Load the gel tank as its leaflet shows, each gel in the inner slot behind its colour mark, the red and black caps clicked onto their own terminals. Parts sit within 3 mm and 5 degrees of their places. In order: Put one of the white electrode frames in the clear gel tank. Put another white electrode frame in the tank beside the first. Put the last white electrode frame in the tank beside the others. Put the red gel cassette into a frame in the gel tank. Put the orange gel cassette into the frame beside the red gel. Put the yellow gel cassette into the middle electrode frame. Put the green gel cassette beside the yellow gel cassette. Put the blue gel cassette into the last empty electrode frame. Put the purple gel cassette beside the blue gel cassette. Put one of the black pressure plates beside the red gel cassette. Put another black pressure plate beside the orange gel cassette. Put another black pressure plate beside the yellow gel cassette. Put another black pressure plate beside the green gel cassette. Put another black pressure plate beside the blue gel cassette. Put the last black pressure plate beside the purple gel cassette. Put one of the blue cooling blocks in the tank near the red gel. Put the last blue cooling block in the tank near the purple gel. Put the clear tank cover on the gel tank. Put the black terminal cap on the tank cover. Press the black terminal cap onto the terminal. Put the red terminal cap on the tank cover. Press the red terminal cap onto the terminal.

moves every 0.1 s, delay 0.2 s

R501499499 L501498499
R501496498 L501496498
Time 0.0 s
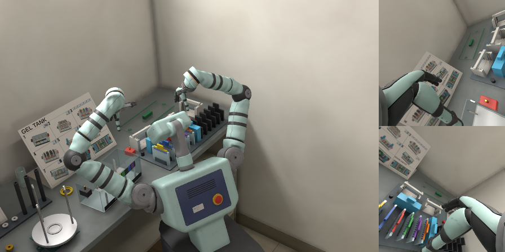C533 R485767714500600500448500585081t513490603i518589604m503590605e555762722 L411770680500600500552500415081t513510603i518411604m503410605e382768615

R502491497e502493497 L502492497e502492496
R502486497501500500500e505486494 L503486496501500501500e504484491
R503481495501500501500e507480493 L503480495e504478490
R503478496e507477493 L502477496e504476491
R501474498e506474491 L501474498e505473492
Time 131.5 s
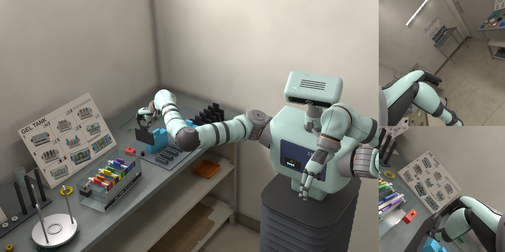C533 R440776683486599509417483553020t513517605i512561606m506537553e495741603 L581714499500600500562500578081t513510603i518411604m503410605e663701512

R465498462
R465498463
R465499463499498500500
R464498462
R464498462500498501500
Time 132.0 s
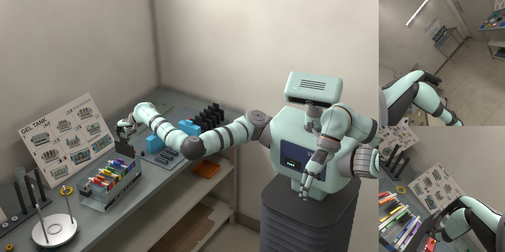C533 R420776660485598509416483551020t513517605i512561606m506537553e499746596 L581714499500600500562500578081t513510603i518411604m503410605e663701512

R465498463
R466498465
R470499468500499501500
R477504475499498501500
R485509484
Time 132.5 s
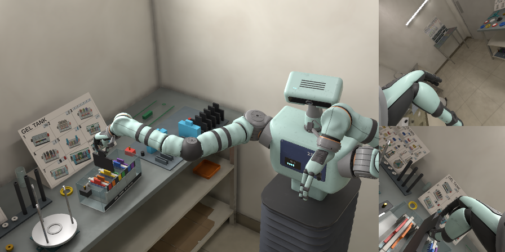C533 R401776638486599509414483549020t513517605i512561606m506537553e496749600 L581714499500600500562500578081t513510603i518411604m503410605e663701512

R493509493
R499508500t500512497i502488497
R502504501
hold
hold
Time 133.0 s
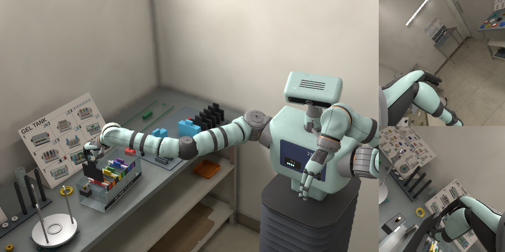C533 R393781630485599508414483548020t513517605i512561605m506537553e493752605 L581714499500600500562500578081t513510603i518411604m503410605e663701512

hold
R502500502499500499500
R502504502
R502510502499500499500
R502516501
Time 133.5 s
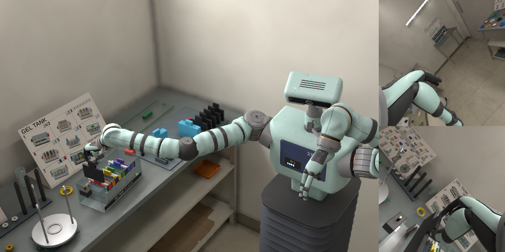C533 R393782630485599507414484548020t512516604i513560605m506537553e493752606 L581714499500600500562500578081t513510603i518411604m503410605e663701512

R502517500
R502516500
R502512501
R502507501
R502505500
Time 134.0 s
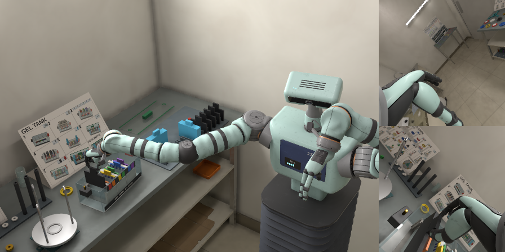C533 R393791630486599507413485548020t512516604i513560605m506537553e493757606 L581714499500600500562500578081t513510603i518411604m503410605e663701512

R502505500
hold
hold
hold
R501507501
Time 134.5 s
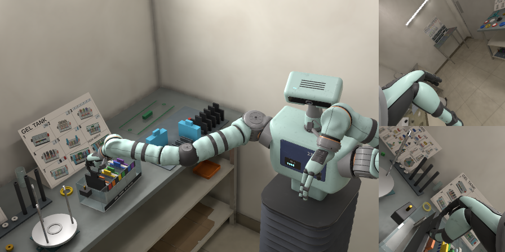C533 R393795630486599506413485548020t512516604i513560605m506537553e493760606 L581714499500600500562500578081t513510603i518411604m503410605e663701512

R501516501500501500500
R502521501
R502523501e501512502
R502519501
R502513500t501509499i501492499
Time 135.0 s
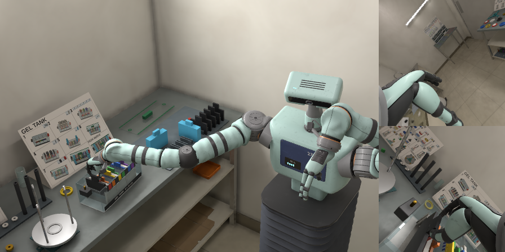C533 R393802630487599507414485549020t512516604i513560605m506537553e493764607 L581714499500600500562500578081t513510603i518411604m503410605e663701512

R502506500t500503500i500497500
R502501500t500499500i500501500
Rt500499500i500501500
Rt500498500i500502500
Rt500498500i500502500
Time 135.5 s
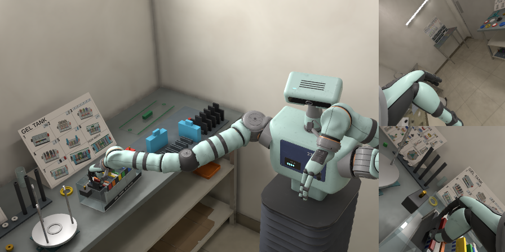C533 R393810630486599507414485549022t512515605i512562606m506537553e493767608 L581713499500600500562500578081t513510603i518411604m503410605e663702512

Rt500496500i500504500m500500501
R501498501m500499505
Rm500499506
Rm500499506
Rm499500505
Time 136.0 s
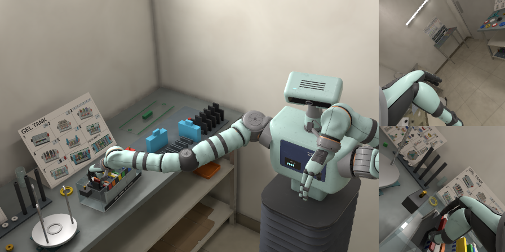C533 R393810630487599507414485549027t512512605i512566606m506537556e493767608 L581714499500600500562500578081t513510603i518411604m503410605e663702512

R502494500
R502481500
R502467501t500501500m500500501
R505456504
R511454510
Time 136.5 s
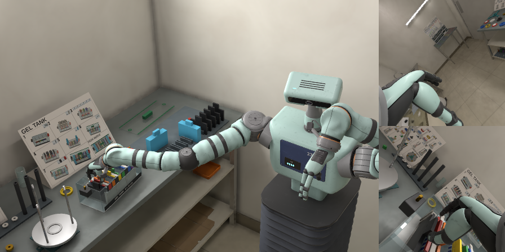C533 R393805630486599507414485549028t512511605i512567606m505536562e493766607 L581714499500600500562500578081t513510603i518411604m503410605e663702512

R522466522500501500500e507480484
R532480532500502500500
R537489536
R538494538500501499500
R538496539
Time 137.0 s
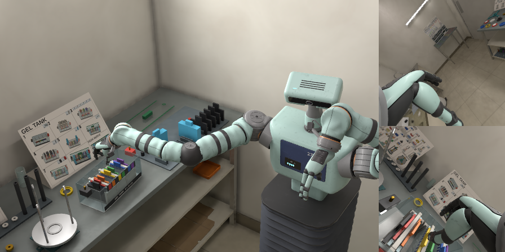C533 R403787642486599506415485550027t512512605i512567606m505536562e496755600 L581714499500600500562500578081t513510603i518411604m503410605e663702512

R537495539500502498500
R537495540
R538495540
R538495539500501499500
R538495539500502499500e494489511
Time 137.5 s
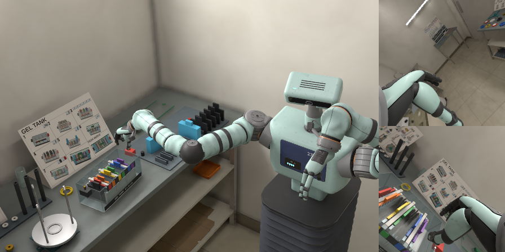C533 R421785661487599506415486551027t512512605i512567606m505536562e498751597 L581714499500600500562500578081t513510603i518411604m503410605e663702512

R537495539500502499500
R537495538
R537495538500501499500
R537495539
R537494538500501499500
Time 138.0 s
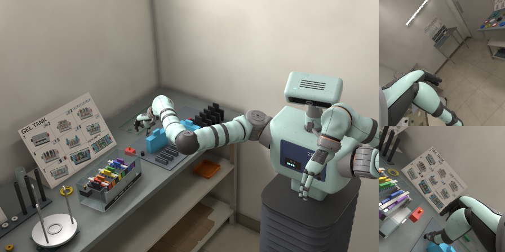C533 R442783686488599506416487553027t512512605i512567606m505536562e494745604 L581714499500600500562500578081t513510603i518411604m503410605e663702512

R537494538499502499500
R537494539499502499500
R537495538500501499500
R537495538500501499500
R538494538500501499500
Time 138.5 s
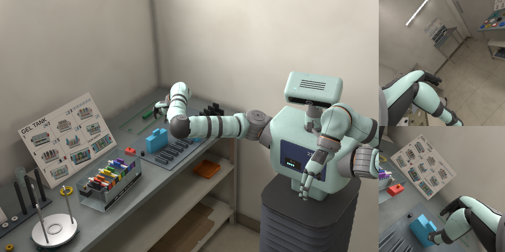C533 R462781708490599505417489555027t512512605i512567606m505536562e488738622 L581714499500600500562500578081t513510603i518411604m503410605e663702512

R538494538500501499500
R537494538500502499500
R537495538
R538495538
R538494538500501500500
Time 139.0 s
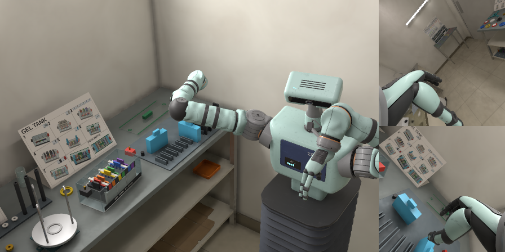C533 R481779730492600505419490557027t512512605i512567606m505536562e487733646 L581714499500600500562500578081t513510603i518411604m503410605e663702512

R537497538500502499500
R535507536
R530519530
R520533520501501500500
R511541510
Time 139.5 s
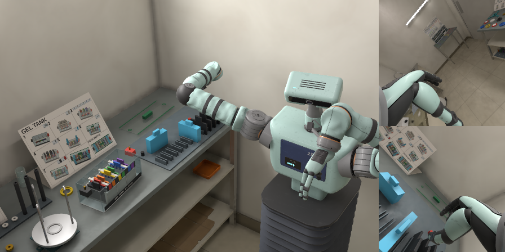C533 R498780750493600505419491558027t512512605i512567606m505536562e494731672 L581713499500600500562500578081t513510603i518411604m503410605e663702511

R505539503
R502532500
R501524499
R501515499
hold
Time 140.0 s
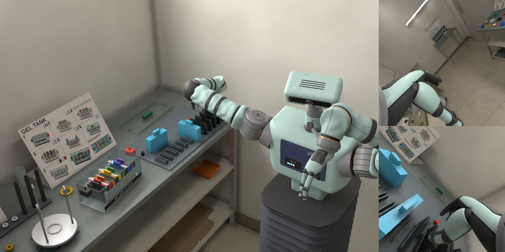C533 R504800756493600505420491559027t512512605i512567606m505536562e499732682 L581714499500600500562500578081t513510603i518411604m503410605e663702511

R501500500
hold
hold
R502504500
R502510500
R501511500
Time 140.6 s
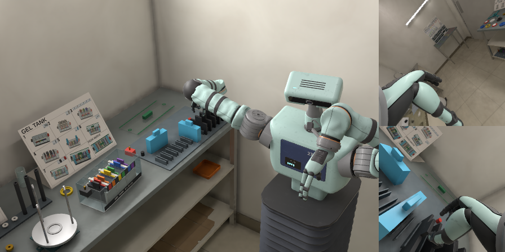C533 R504805756493600506420491559027t512512605i512567606m505536562e500732683 L581714499500600500562500578081t513510603i518411604m503410605e663702511

R501509500t500503500i500497500
R501505500t500505500i500495500
R501502500i500495500
R502500500t500505500i500494500
Rt500505500i500494500
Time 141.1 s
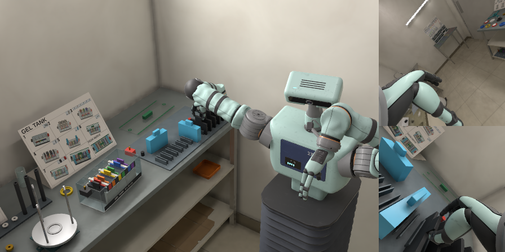C533 R503810756493600505420491559024t512514605i512564606m505536562e502733686 L581714499500600500562500578081t513510603i518411604m503410605e663702511

Rt501502499i501496499
Rt501506498i501492498m500500498
Rt501511498i501489497m500500497
hold
R501496500i501490498m500500497
R501485500m500500497
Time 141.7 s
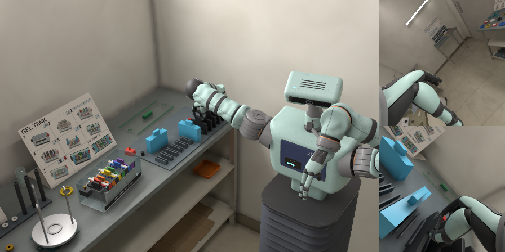C533 R504811756493600506420491559020t513516604i513560605m505536561e502733686 L581714499500600500562500578081t513510603i518411604m503410605e663702511

R502472500
R501459499m500500497
R499450497
R491450490
R483456481t500511498m500500498
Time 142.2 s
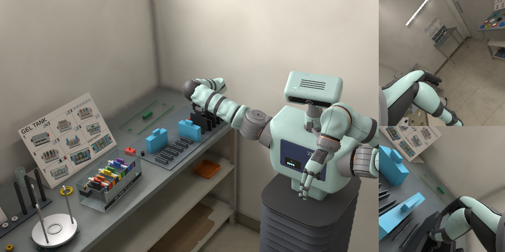C533 R503800756493600506420491559019t513516605i513560605m505536557e499732682 L581713499500600500562500578081t513510603i518411604m503410605e663702511

R474469472499499500500
R467482466499498500500
R464490463500498501500m500501499e483504456
R464495462500498501500e485508454
R464497461e489507453
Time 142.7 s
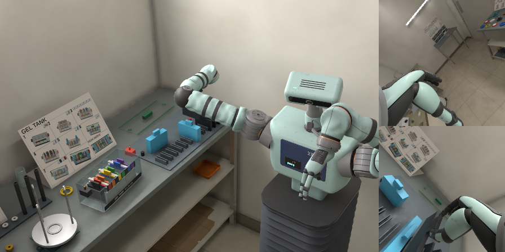C533 R492780743493600505419492558019t512516604i513560605m505536554e491731663 L581714499500600500562500578081t513510603i518411604m503410605e663702511

R464497461499499500500e493505453
R464497462499498500500
R464497462
R464497462
R464497462500498501500
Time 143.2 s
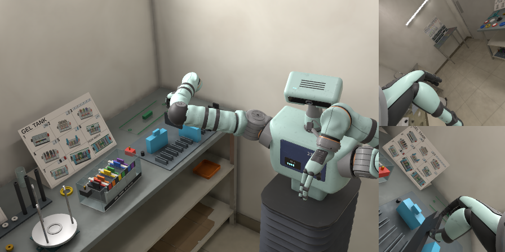C533 R472779721493600505417492556020t512516604i513560605m505537553e486734637 L581714499500600500562500578081t513510603i518411604m503410605e663702512

R464497462
R464497462
R464497462499499500500
R464497462499498500500
R464497462500498500500
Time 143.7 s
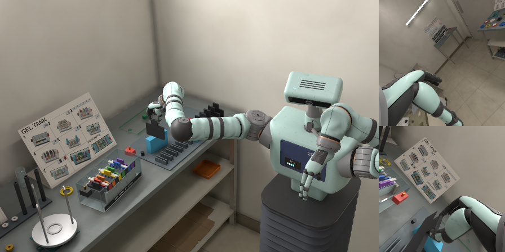C533 R453778700493600505416491554020t512517604i513560605m505537553e490739615 L581714499500600500562500578081t513510603i518411604m503410605e663702512

R464497462
R463496462500498501500
R463496462
R464497462
R464497463500498501500
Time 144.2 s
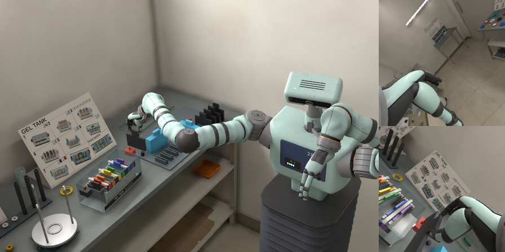C533 R431778676493600505415492552020t512517604i513560605m505537553e495743604 L581714499500600500562500578081t513510603i518411604m503410605e663702512

R464497462
R464496462
R465496464499499501500
R468498467499498501500
R476503475
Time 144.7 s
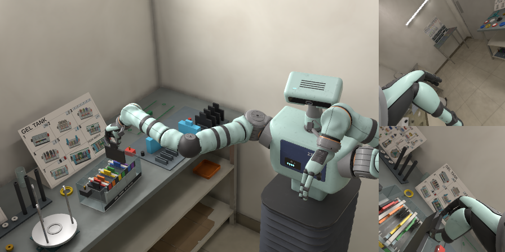C533 R411777653493600505414491550020t512517604i513560605m505537553e495746602 L581714499500600500562500578081t513510603i518411604m503410605e663702512

R485507484
R493509492
R499509499
R501504501500499500500
hold
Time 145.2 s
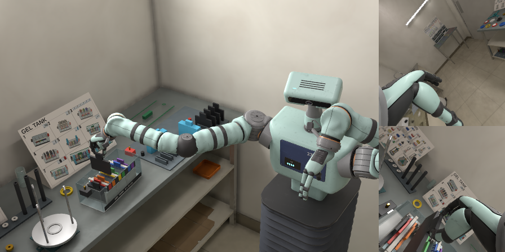C533 R399780640492600504413491549020t512517604i513560605m505537553e493749606 L581714499500600500562500578081t513510603i518411604m503410605e663702512

hold
R502501501499501500500
R502505502499501499500
R502511502
R502516501
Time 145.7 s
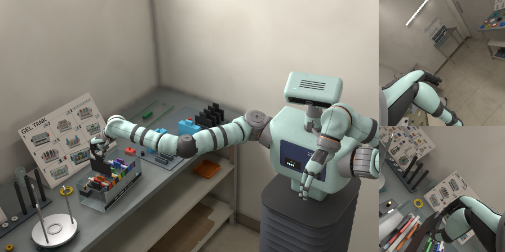C533 R399783640493600504413492548020t512517604i513560605m505537553e492750607 L581714499500600500562500578081t513510603i518411604m503410605e663702512

R502516500
R502515500
R502511500
R502507500
R502505500
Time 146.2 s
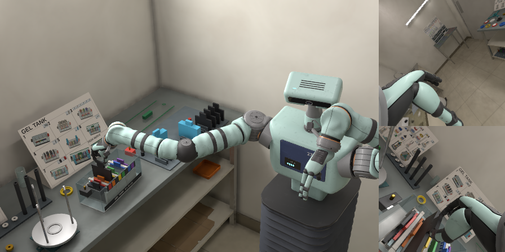C533 R399791640494600503413493549020t512517604i513560605m505537553e492756607 L581714499500600500562500578081t513510603i518411604m503410605e663702512

R501504501
R501501501
hold
R502498500
hold
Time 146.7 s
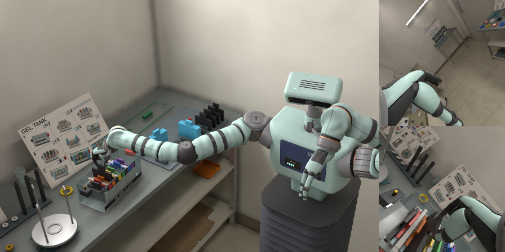C533 R399795640494600503413493549020t512517604i513560605m505537553e492758607 L581714499500600500562500578081t513510603i518411604m503410605e663702512

R502499500
R502506500
R502515500
R501521500e501511501
R501523500
R502519500
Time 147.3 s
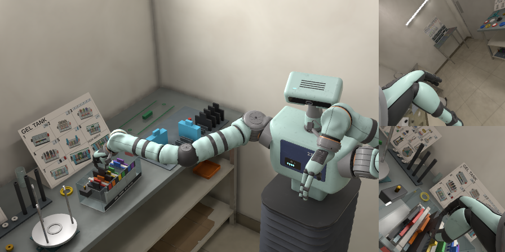C533 R399801640494600503413493549020t512517604i513560605m505537553e493761607 L581714499500600500562500578081t513510603i518411604m503410605e663702512

R502514501t501508499i501492499
R502507501t500503500i500497500
Rt500499500i500501500
Rt500499500i500501500
Rt500498500i500502500
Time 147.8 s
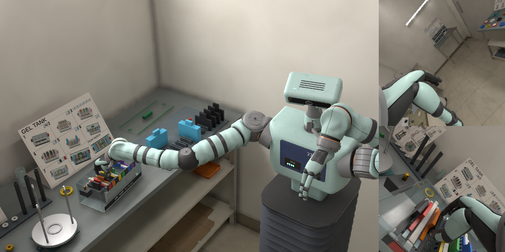C533 R399810640494600503413493549020t512516605i513561605m505537553e493766607 L581714499500600500562500578081t513510603i518411604m503410605e663702512

Rt500498500i500502500
Rt500496500i500504500
Rm500500502
Rm500500505
Rt500499500
Ri500501500m500500505
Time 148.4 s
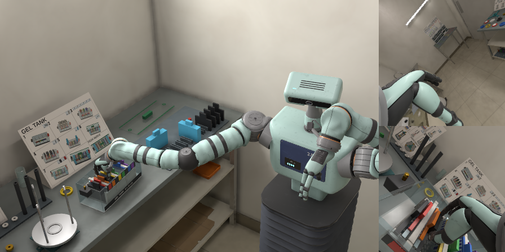C533 R399810640494600503413493549027t512512605i512566605m505537554e493766607 L581714499500600500562500578081t513510603i518411604m503410605e663702512

R501495500m500500504
R501483500m500499504
R502469501
R505458503
R510454508
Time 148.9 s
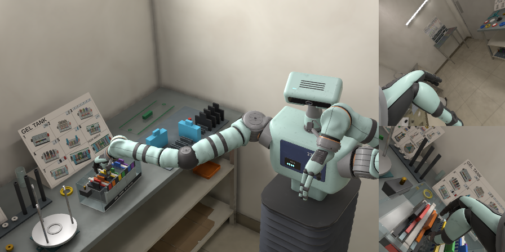C533 R399805640494600503413493549028t512511605i512567605m505537561e493764607 L581714499500600500562500578081t513510603i518411604m503410605e663702512

R521464520
R531478530500501501500e505485488
R536488535
R537494538500501499500
R538495539500502499500
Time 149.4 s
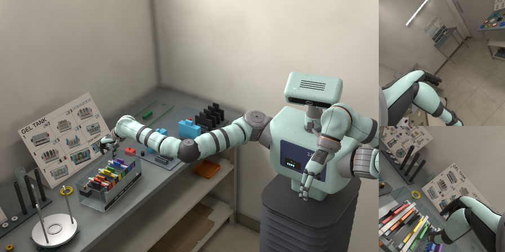C533 R407788649493600503413492549028t512511605i512567605m505536562e495753602 L581714499500600500562500578081t513510603i518411604m503410605e663702512

R538495538
R538495538
R538495539501501499500
R538495539501502500500
R537495538500502500500
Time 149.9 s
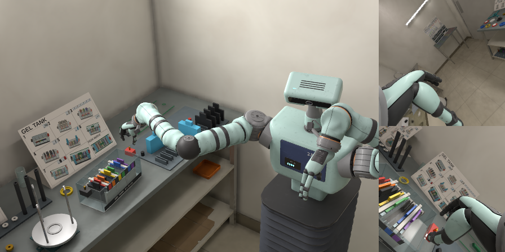C533 R428785673493600503414492551028t512511605i512567605m505536562e495749602 L581714499500600500562500578081t513510603i518411604m503410605e663702512

R537495537
R538495538500501499500
R538495538
R537494538500502500500
R537494538
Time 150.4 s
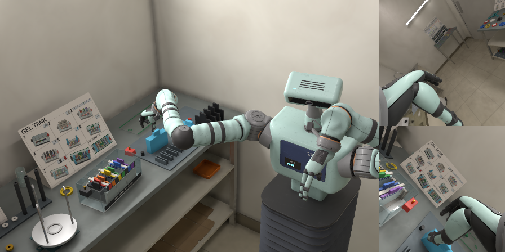C533 R448783695493600503415492553028t512511605i512567605m505536562e490744612 L581714499500600500562500578081t513510603i518411604m503410605e663702512

R538494538501501500500
R538494537501501500500
R537495537500502500500
R537495537
R537494538
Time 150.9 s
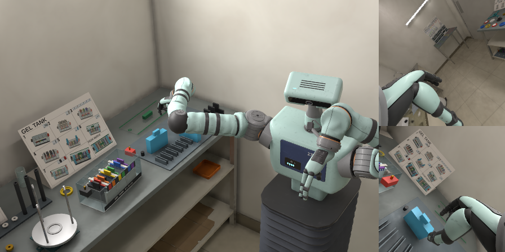C533 R467781717492600504417491555028t512511605i512567605m505536562e486738631 L581714499500600500562500578081t513510603i518411604m503410605e663702512

R538494538501501500500
R538494537501502500500
R537494537
R537495537500501500500
R538495537500502500500
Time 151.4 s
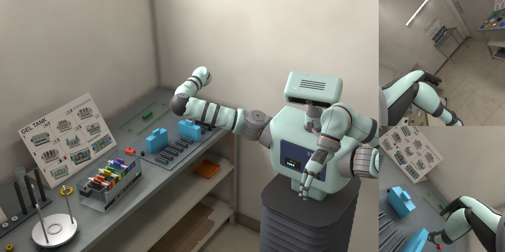C533 R487779739493600504418491557028t512511605i512567605m505536562e488733655 L581713499500600500562500578081t513510603i518411604m503410605e663702512

R538497537
R536506535501501500500
R531518531501501500500
R521532521
R511541510
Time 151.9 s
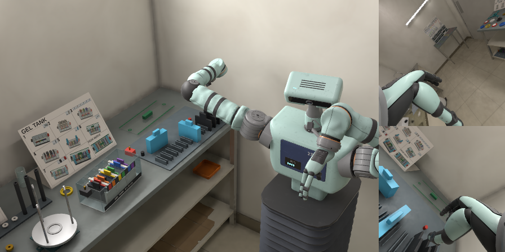C533 R504779758493600504419492558028t512511605i512567605m505536562e498731680 L581713499500600500562500578081t513510603i518411604m503410605e663702511

R504540503
R502533500
R501524499
R501515499
R501506499
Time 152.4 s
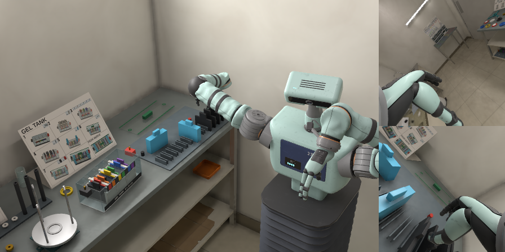C533 R510801764493600505419491558028t512511605i512567605m505536562e506732690 L581714499500600500562500578081t513510603i518411604m503410605e663702511

hold
hold
R501499500
R501504500
R502510500
R502511500500501500500
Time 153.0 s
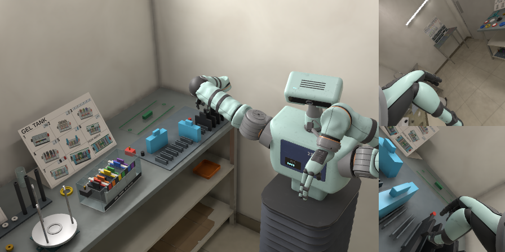C533 R509805764493600505419491558028t512511605i512567605m505536562e507733691 L581714499500600500562500578081t513510603i518411604m503410605e663702511

R501509500t500503500i500497500
R501506500t500505500i500495500
R501503500i500495500
Rt500505500i500495500
Rt500505500i500494500
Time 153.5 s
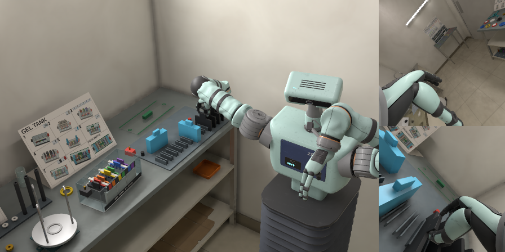C533 R509810764493600505420491559025t512513605i512565605m505536562e508733693 L581714499500600500562500578081t513510603i518411604m503410605e663702511

Rt500501500i500498500
Rt501505499i501494499m500500499
Rt501509498i501491498m500500498
Rt501511498i501489498m500500497
R502496500m500500497
R502486500t501512498i502488498m500500497
R501473499m500500497
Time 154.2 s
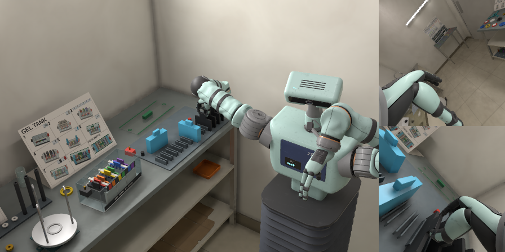C533 R509811764493600505420492559019t513517605i512561605m505536560e508734693 L581714499500600500562500578081t513510603i518411604m503410605e663702511

R499461498
R497453495i501488497m500500497
R489454487
R480460479
R473472471500499501500m500501498
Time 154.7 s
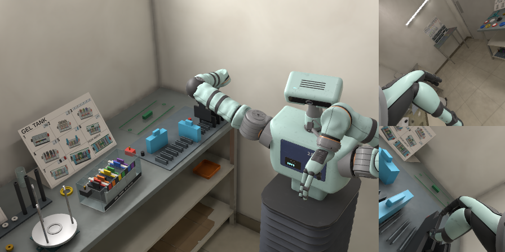C533 R508792762493600505420492559019t513516605i513560606m505536555e503732687 L581713499500600500562500578081t513510603i518411604m503410605e663702511

R467483466500498501500
R465491464
R465494463499499500500e481504457
R465495463499498500500e484505456
R465495463e488504456
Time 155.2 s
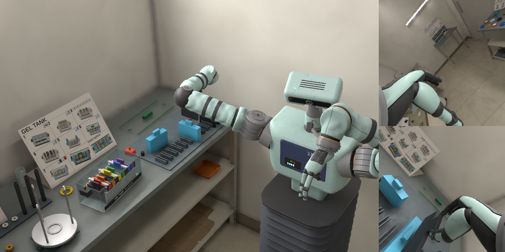C533 R491782744493600506419491558020t513516605i513560605m505537553e492731666 L581714499500600500562500578081t513510603i518411604m503410605e663702511

R466495463e491505455
R466495463500499501500
R465495463500498500500
R465494463
R465494464499499501500
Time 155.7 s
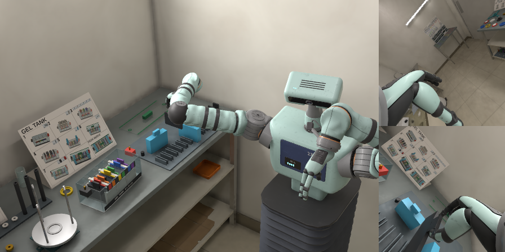C533 R472780722493600505418491556020t513516605i513560605m505537553e486734641 L581714499500600500562500578081t513510603i518411604m503410605e663702512

R465495463499499501500
R465495463
R465495463500498500500
R465495463
R465494463
